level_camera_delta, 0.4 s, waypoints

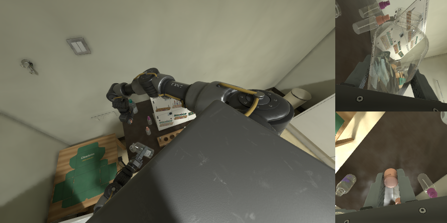R -276 713 424, -1 100 0, 21 0 98, 22. L -158 760 234, 47 12 88, 51 -85 -15, 62. Base. Head -44 54. Camera 865, 0 81 58, 100 0 0

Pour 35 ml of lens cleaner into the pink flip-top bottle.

R500500500500500500491 L506504498513501540493 B500500500 E501500
